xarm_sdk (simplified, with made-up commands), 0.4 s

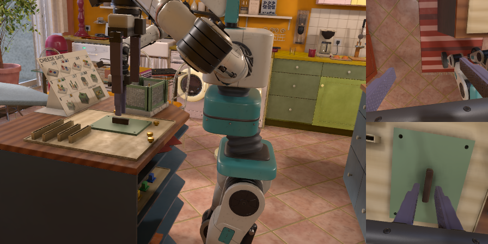R 501 -119 932, 0 0 -100, -11 -99 0, 30. L 310 370 1170, 0 0 -100, 0 -100 0, 128. Base. Camera 38 1182 1356, 14 -94 -32, -98 -16 5
right.set_servo_cartesian([501.0, -119.0, 931.6, 179.9, -0.1, -6.0])
right.set_gripper_position(202)
left.set_servo_cartesian([310.2, 369.5, 1170.4, 180.0, 0.0, 0.1])
left.set_gripper_position(850)
base.move(0.0, 0.0, 0.0)

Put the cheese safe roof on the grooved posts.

right.set_servo_cartesian([501.0, -120.3, 899.4, 179.9, -0.1, -6.1])
left.set_servo_cartesian([310.3, 369.5, 1170.3, 180.0, 0.0, 0.1])
